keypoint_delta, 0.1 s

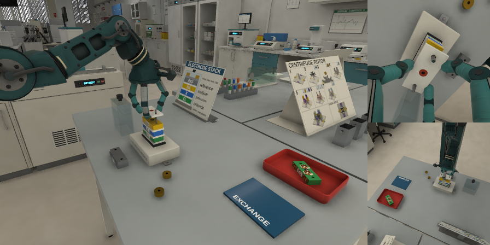R -112 238 626, 1 100 1, -84 2 -53, 49, tips 0 -36 152, 27 15 151, -27 16 151. Base. Camera 385, 0 41 91, 100 0 0

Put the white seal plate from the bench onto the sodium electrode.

R502507500483501492508499509t500515496i497492498m502492499 B500500500
